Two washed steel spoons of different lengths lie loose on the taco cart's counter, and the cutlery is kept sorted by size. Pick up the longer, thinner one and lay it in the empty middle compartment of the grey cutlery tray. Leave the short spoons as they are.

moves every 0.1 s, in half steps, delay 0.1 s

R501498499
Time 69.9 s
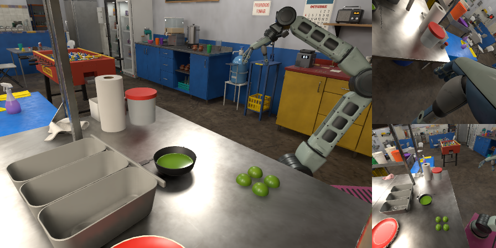C524 R582545530500600500400500506080t513490603i518589604m503590605r489590602l476588586e683556485

Rm500499500
Ri498500500m500484499r500491501l500498501
Ri496500500m500463488r500464495l502480506
Ri496500500m501452468r502446473l505455497
Ri497500500m502463463r502455456l506448474
Rm502483472l504466460
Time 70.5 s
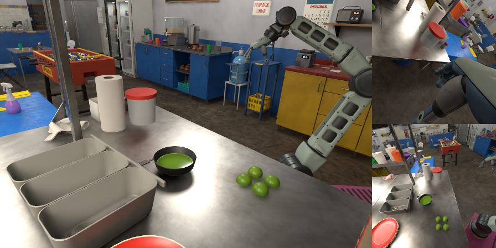C524 R582545530500600500400500506069t513490603i514589604m504554594r489555597l478567591e683556485

Rr501496480l502488467
Rm500499494l500499487
Rt500501500m500500496r500501495l500501495
R488504489500502500500t500508501i500492501
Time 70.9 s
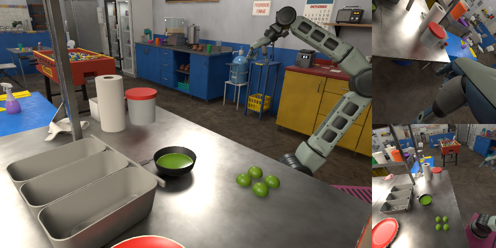C524 R582545530500600500400500506060t513489603i513589604m505537566r492533559l482532552e683556485

R473510474499504501500t500511498i500489497
R451516456497506500500t500514492i500487493
R434522442494510500500t500513487i500488487
R422526434494512500500t500510489i500490490
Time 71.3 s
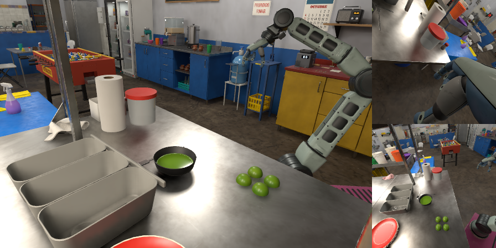C524 R576547525500600498400500509043t513501602i513577602m505537563r492534555l482533550e681555483

R419526431494512503500t500511493i500490494
R419528431494512503500t501510497i501490498
R422530431493510502500t501510499i501489499
R419534431493510502500t500505500i500497499
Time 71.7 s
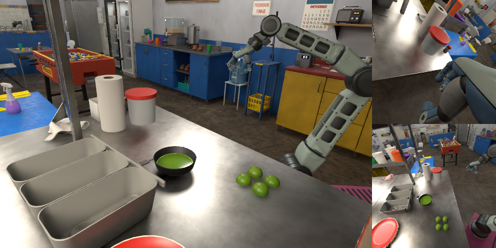C524 R558553510499600494402500518023t513515591i513564592m505537563r492534555l482533550e674552479

R422532431494512503500t501510497i502491496m500500498r500500498l500500499
R421534429496512501500t500501500i500497500m500500499r500500501l500499500
R422534434496510501500t500500499i500495499r500500501
R421538432493512502500t501508497i502488496m500500499r500500499l501500499
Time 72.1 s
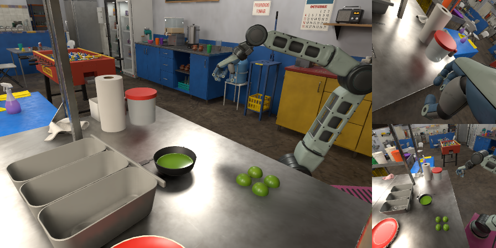C524 R540561496497599490404500526009t514524589i515554589m505537561r492534554l482533549e665548477

R424540435494512503500t500501500i500499500m500500501r501500500l501500500
R421544432494510503500t501509498i501493498m500500499r500500498l500501499
R422544431494510503500t500496502i499508503m500500501r500500501l500500501
R422548431494512503500m500500501
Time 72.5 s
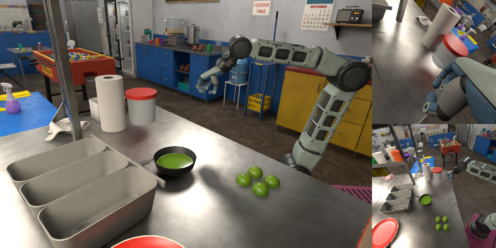C524 R522570481495599486406500535004t514527589i516549589m505537562r492534555l482533549e652545476

R424550435494512503500i499507503
R424552435494510503500t500498501
R425552434494510503500
R428554433494510503500
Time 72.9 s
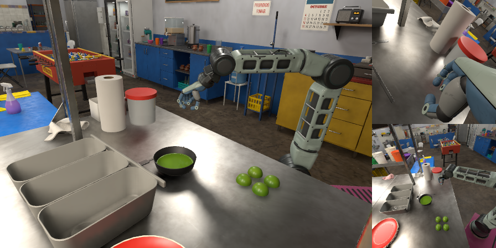C524 R503581466492598483410501543010t514524590i515555592m505537562r492534556l482533550e636543477

R432558432494510503500
R449560437494508503500
R469562445497506503500
R491554458497504503500
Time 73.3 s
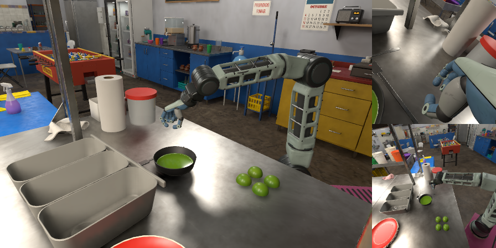C524 R488595452490597479413501549010t514524591i515555592m505537562r492534556l482533550e619543479

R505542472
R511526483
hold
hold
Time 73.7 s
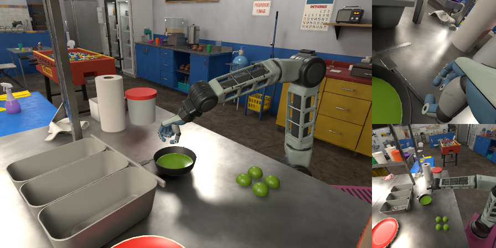C524 R487605445488597478414501551010t514524591i515555592m505537562r492534556l482533550e615543479

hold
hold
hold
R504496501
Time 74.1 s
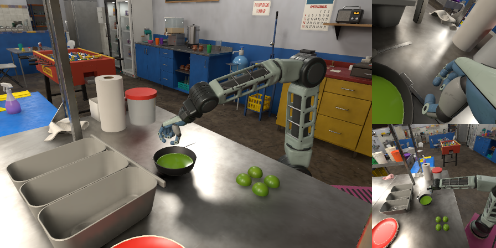C524 R487605445488597478414501551010t514524591i515555592m505537562r492534556l482533550e615543479

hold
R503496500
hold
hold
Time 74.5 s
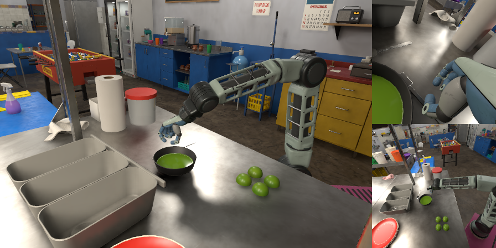C524 R488604445488597478414501551010t514524591i515555592m505537562r492534556l482533550e615543479

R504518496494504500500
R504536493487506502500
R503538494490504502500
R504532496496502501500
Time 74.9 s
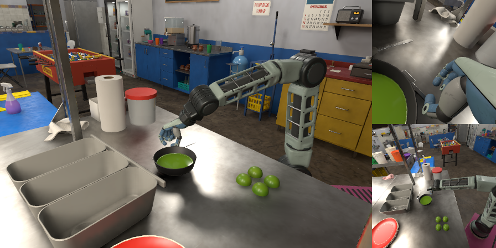C524 R488609444487596474415503553010t514524591i515555592m505537562r492534556l482533550e615543479

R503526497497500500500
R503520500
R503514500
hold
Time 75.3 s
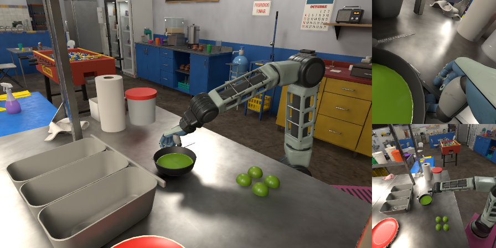C524 R488614444486595472415504553009t515524591i515555591m505537562r492534556l482533550e614543479

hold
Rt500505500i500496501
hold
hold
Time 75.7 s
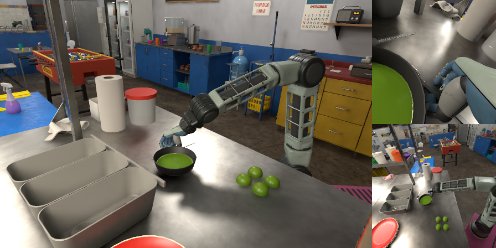C524 R488615444486595472415503553009t515524590i515555591m505537562r492534556l482533550e614543479

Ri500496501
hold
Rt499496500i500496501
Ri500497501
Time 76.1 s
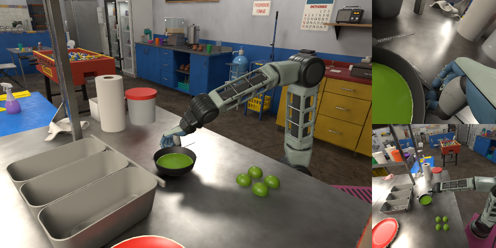C524 R488615444486595472415503553002t515529590i515550591m505537562r492534556l482533550e614543479

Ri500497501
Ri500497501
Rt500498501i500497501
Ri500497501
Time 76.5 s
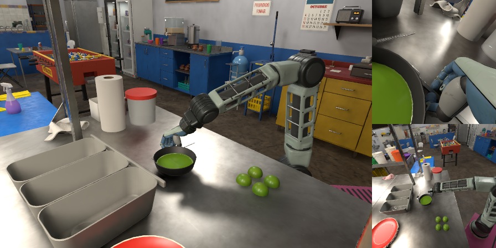C524 R488615444486595472415503553003t514526589i516546590m505537562r492534556l482533550e614543479

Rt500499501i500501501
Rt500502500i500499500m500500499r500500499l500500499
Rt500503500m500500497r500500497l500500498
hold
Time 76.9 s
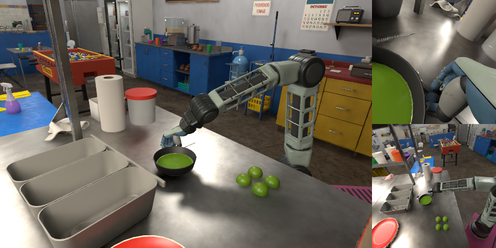C524 R488615444486595472415504553002t515526589i516545590m505537562r492534555l482533550e614543479

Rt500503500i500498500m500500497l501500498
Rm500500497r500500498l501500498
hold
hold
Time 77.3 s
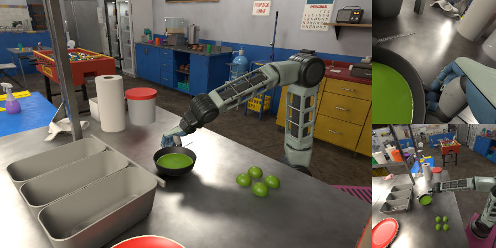C524 R488615444486595472415504553001t515527589i516545590m506537559r492534552l482533547e614543479

R500496500i500497500m500500498r500501498l500501499
R499488501
R497480503t500503499l500501499
R497470506
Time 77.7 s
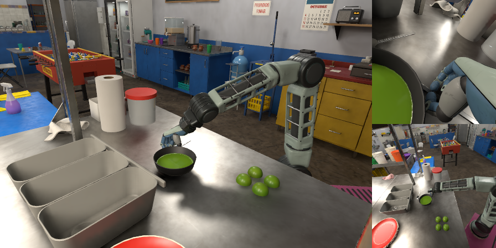C524 R488614444487595472416504553001t515527590i516544591m506537556r492534550l482534546e614543479

R492452511t500504499i500497498m500500501
R489440514
R489440512i501497498r500500501l500500501
R493452507
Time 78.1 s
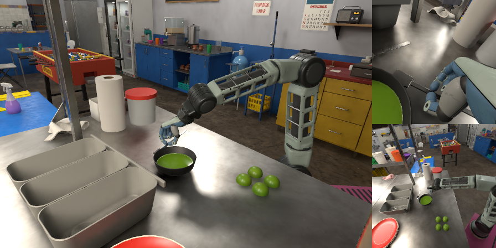C524 R486605446487595472415504553000t514527590i516544592m506537556r492535550l482534545e615543479

R499474504
R501490501
hold
hold
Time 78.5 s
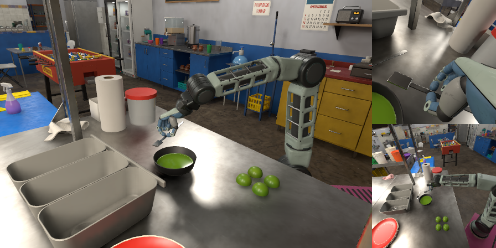C524 R485599448487595472415504553000t514528591i516544592m506537557r492535551l482534546e615543479

hold
hold
R490488479499500501500
R475478457497500503500
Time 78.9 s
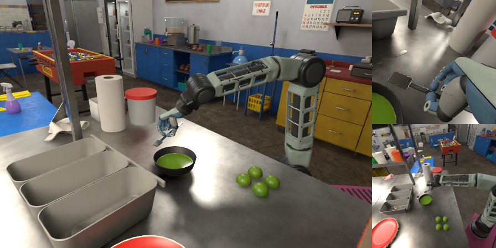C524 R485599448487595472415504553000t514528591i516544592m506537557r492535551l482534546e615543479

R462472438494500503500
R455464426493500504500
R449462418492500506500
R449462415490500504500
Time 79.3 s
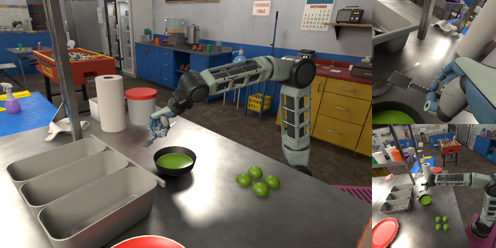C524 R476593435485594469415504553000t514528591i516544591m506537557r492535551l482534546e604545479

R447464416490498504500
R447466416489498506500
R447468413487498507500t501504498
R449470415486498509500t502504498i500496498r500500499
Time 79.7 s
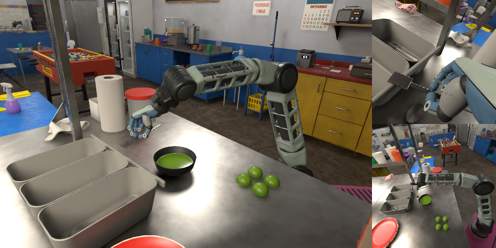C524 R464585417482591462415505552000t514528591i516544591m506537557r492535551l482534546e587550474

R446474415485498507500l500500499
R446478418485500507500m500500499
R449482418483500509500
R452484420482498510500
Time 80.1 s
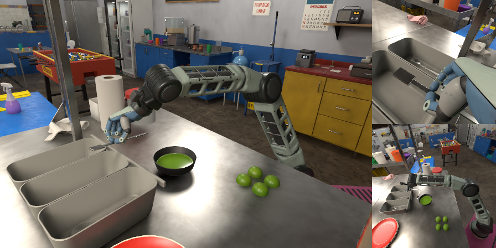C524 R451580398478585453414506551000t515527591i516544592m506537557r492535550l482534546e571559466

R452490426480498512500
R453496427479498510500
R466498443482498507500
R478500462489500506500
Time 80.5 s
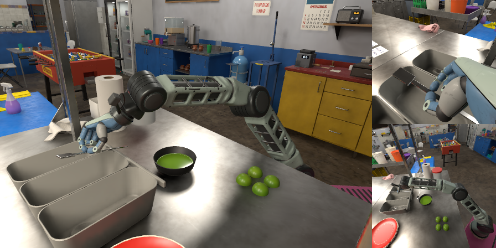C524 R440578380472576441413506549000t515527591i516544592m506537556r492535550l482534545e560569455

R490496482493500504500t500504498i501497498
hold
Rm500500501
R501498501
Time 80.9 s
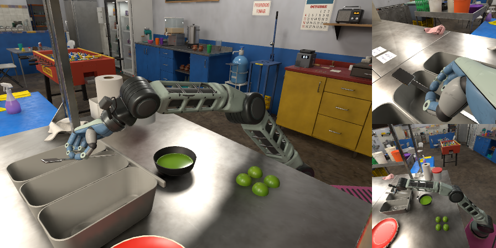C524 R436578375470572437413507548000t515528591i516544592m506537556r492535550l482534545e557572452

R501500501501498501500t500503499l500500501
R497512500510492501500
R493528499518484501500
R491546497516486498500e477518503
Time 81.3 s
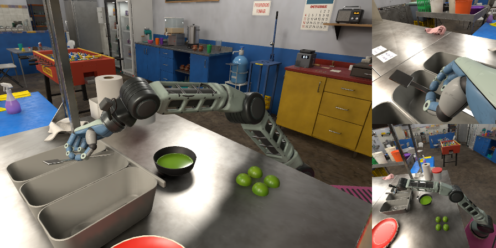C524 R436580375472573438411505546000t515527591i516544592m506537557r492535550l482534546e556573452

R494554500510494496500e483514506
R496560501507498493500e487510504
R499556499504500493500e492508500
R499550499503502494500e492508500
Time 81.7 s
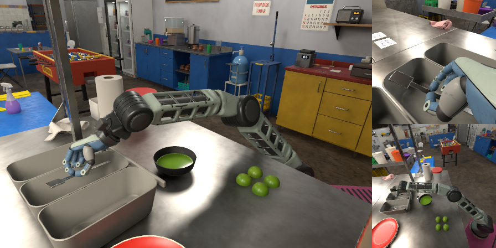C524 R434592375478580444409504540000t515527591i516544591m506537557r492535550l482534546e552576453

R500544500503502494500
R500538500501500496500
R501534499501500496500
R501528501501500496500
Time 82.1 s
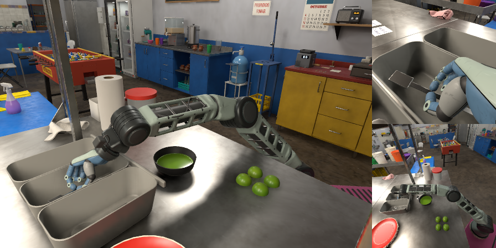C524 R433603375481581445409507541000t515527591i516544591m506537557r492535550l482534546e551577453

R501526501501498496500
R501522501501498496500
R503518500501500496500
R503516503503500497500
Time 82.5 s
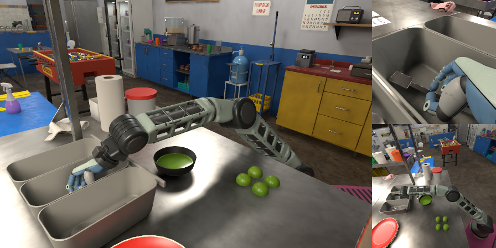C524 R433609375485583446409510541000t515527591i516544591m506537557r492535550l482534546e550578454

R504516504503498497500
R503508503
hold
hold
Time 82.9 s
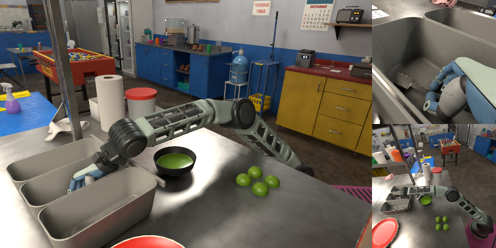C524 R434613375487584447409511540000t515527591i516543591m506537557r492535550l482534546e549579454

hold
Rt500502499i500499500
Rt500500499i500500501
Rt500498500i500502500
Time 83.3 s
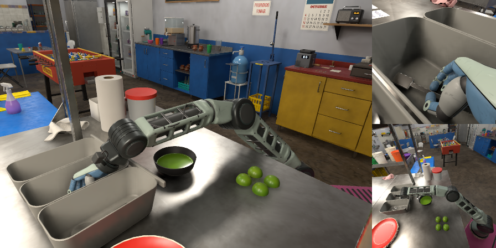C524 R434613375487584447409511540000t515527591i516544591m506537557r492535550l482534546e549579454

Rt500497500i500503499
Rt500495500i499508499m500500501r500500501l500500501
Rt500499500i499507500m500500503r500499502l500499502
Rt500501500m500500504r500499504l501499502
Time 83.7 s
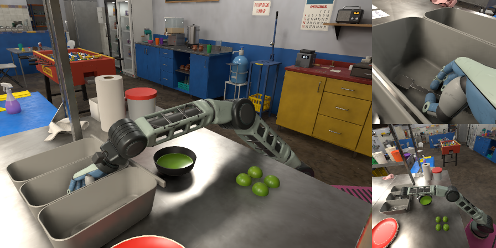C524 R434613375487584447409511540004t515525591i516547591m506537557r492535550l482534546e549579454

Rm500500504l501499502
Rt500502500i499501500
Rr500500502l500500502
hold
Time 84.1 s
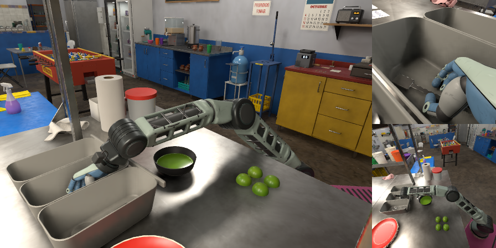C524 R434613375487584447409511540006t515526591i515552591m506537561r492533554l482533549e549579454

hold
R501482499497502503500t500497500i500503500
R500464497497502506500
R503450497497502509500
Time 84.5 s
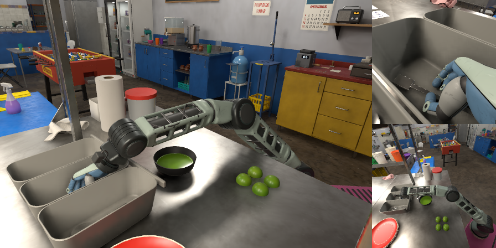C524 R433612375486583446409511541006t515526591i515553591m506537562r492533555l482533550e549579454

R503444500497502509500
R506430503497500509500t500499500
R507420504497500509500
R516414512496500507500
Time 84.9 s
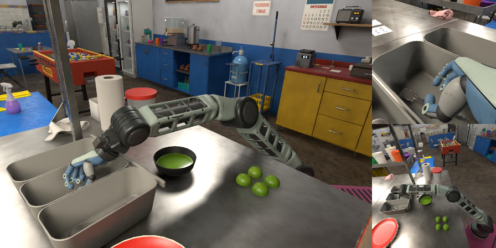C524 R433600375481581445409506541010t515524591i515555591m506537562r492533555l482533550e552577453

R526410522497498506500
R536414532
R540426533e529468531
R534444528
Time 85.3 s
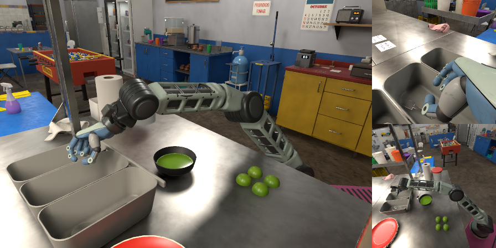C524 R438581379478579444409503540010t515523591i515555591m506537562r492533555l482533550e557571455

R522460521
R513478510
hold
hold
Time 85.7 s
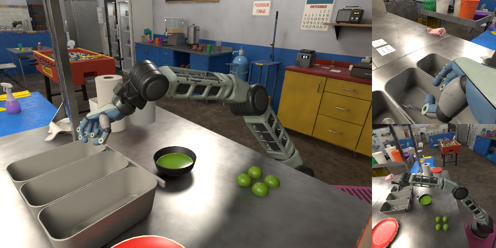C524 R444572383478580444409503540010t515523591i515555591m506537562r492533555l482533550e561567459

hold
hold
hold
hold
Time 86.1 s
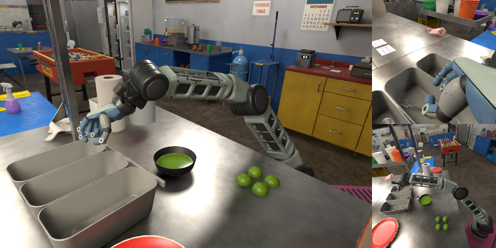C524 R444572383478580444409503540010t515523591i515555591m506537562r492533555l482533550e561567459

hold
hold
hold
hold
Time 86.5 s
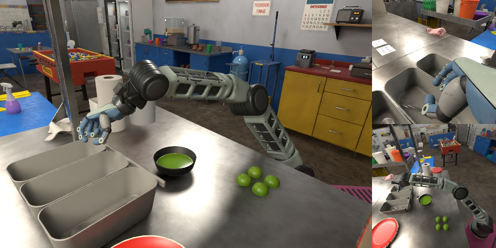C524 R444572383478580444409503540010t515523591i515555591m506537562r492533555l482533550e561567459

hold
hold
hold
hold
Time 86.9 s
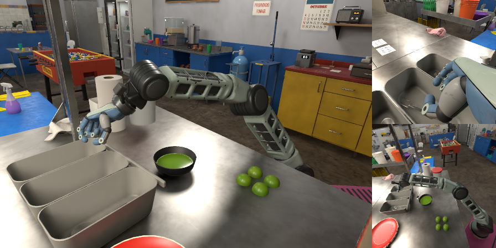C524 R444573383478580444409503540010t515523591i515555591m506537562r492533555l482533550e561567459

hold
hold
hold
hold
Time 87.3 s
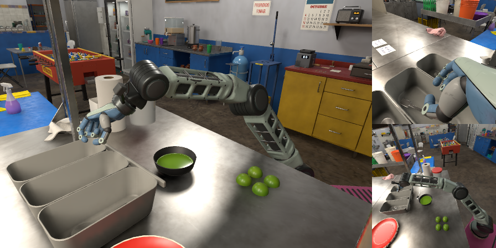C524 R444573383478580444409503540010t515523591i515555591m506537562r492533555l482533550e561567459

done
